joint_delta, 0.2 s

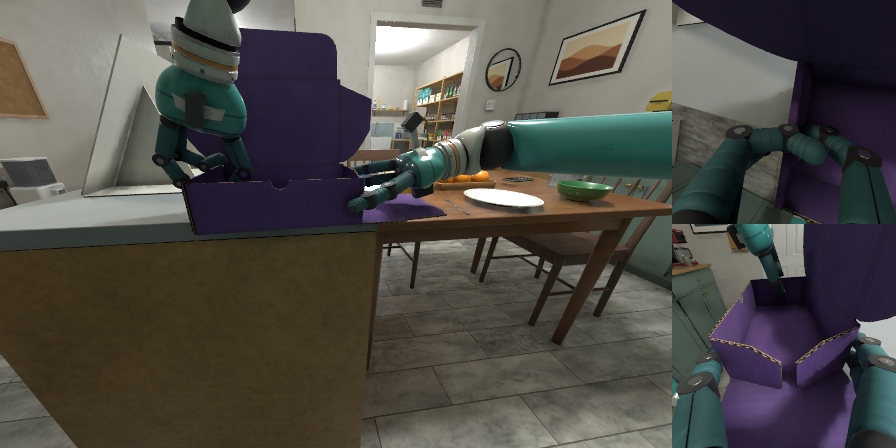R joints 59 59 -41 87 140 -54 9, 534 -98 162, 6 96 -28, 100 -6 0, 126, tips 0 -73 146, 12 77 145, -12 76 145. L joints 109 45 -80 100 -107 99 -10, 539 120 177, 31 34 -89, 10 -94 -32, 0, tips 0 26 142, 12 19 95, -12 1 138. Torso joints 429. Base. Camera 193 -16 250, 91 -16 -38, -17 -98 0

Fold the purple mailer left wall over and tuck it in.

R503495498495500494498491t500506502i500494502m500491503 L491493492494492493503500t500499500i500496508m500509495 B500500500
